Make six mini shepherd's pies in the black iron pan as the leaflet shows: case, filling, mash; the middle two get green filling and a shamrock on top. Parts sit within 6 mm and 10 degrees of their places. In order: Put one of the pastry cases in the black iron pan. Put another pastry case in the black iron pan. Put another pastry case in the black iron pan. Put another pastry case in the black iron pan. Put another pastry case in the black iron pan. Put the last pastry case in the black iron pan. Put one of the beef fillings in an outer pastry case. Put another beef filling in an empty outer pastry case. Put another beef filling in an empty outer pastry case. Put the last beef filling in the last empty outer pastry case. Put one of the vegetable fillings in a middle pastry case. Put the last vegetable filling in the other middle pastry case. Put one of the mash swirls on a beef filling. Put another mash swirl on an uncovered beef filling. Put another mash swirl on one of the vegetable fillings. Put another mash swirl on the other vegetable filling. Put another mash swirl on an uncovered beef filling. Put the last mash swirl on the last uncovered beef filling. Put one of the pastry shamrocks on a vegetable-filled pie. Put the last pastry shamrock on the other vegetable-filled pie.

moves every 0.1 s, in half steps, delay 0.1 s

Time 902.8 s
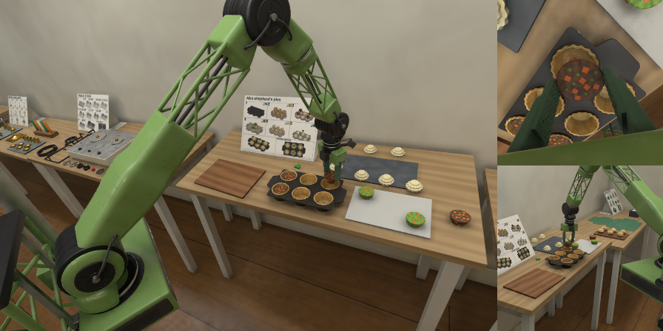C535 R549685469500600500543500410056e498524433

hold
hold
R500518500
R500536500
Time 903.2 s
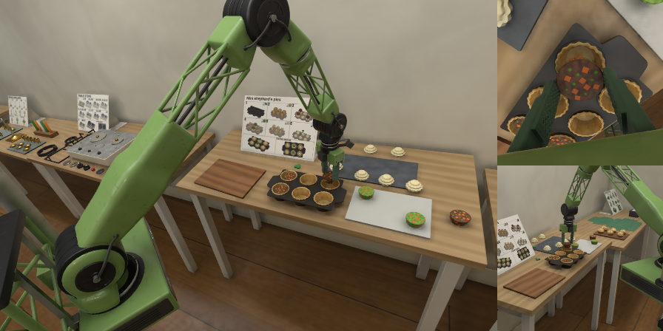C535 R549685469500600500543500410056e499525434

R500540500
R500530500
R500520500
R500516500
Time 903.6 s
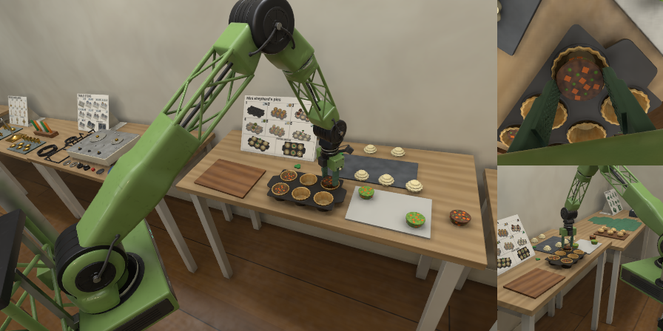C535 R548693469500600500543500410056e501530435

R500508500
hold
hold
hold
R500500500500500500514
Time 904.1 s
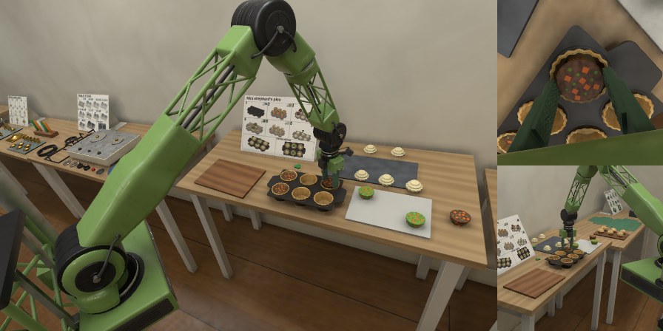C535 R549694469500600500543500410056e502531436

R500500500500500500507
hold
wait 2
R500498500
R508492494
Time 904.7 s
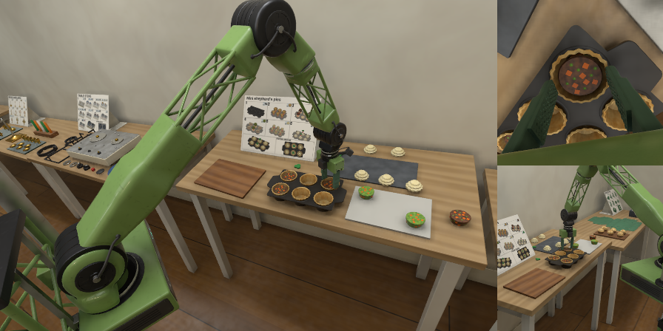C535 R549694469500600500543500410063e502531436

R522480485
R545476471
R570484458
R587494449
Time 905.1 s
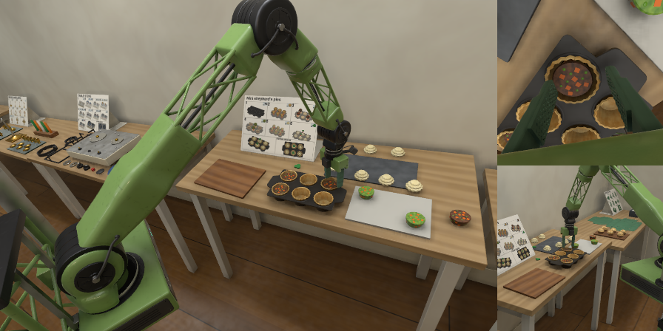C535 R555690465500600500543500410063e505530430

R589498443
R588496445
R588496445
R588498445
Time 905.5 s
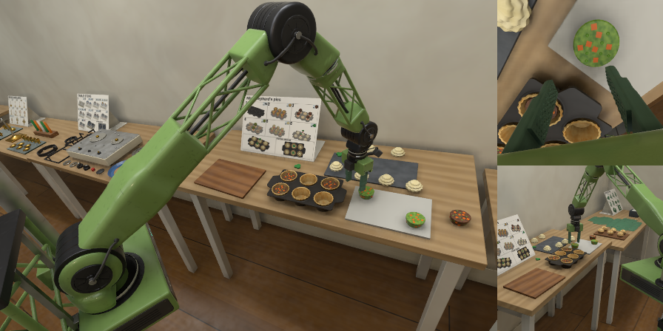C535 R574690453499600500543500410063e515535419

R588498445
R589498446
R589498446
R588498445
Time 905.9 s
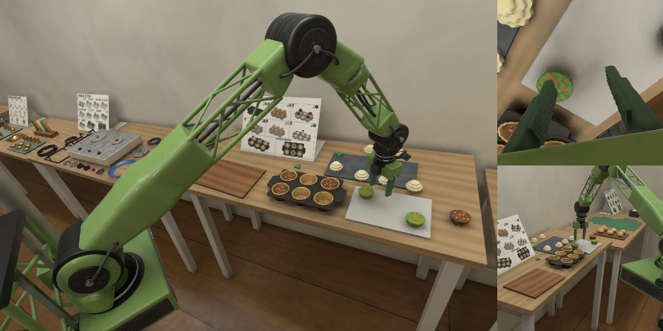C535 R594689441499600500543500410063e523541409

R588498445
R588498445
R588498445
R589498446
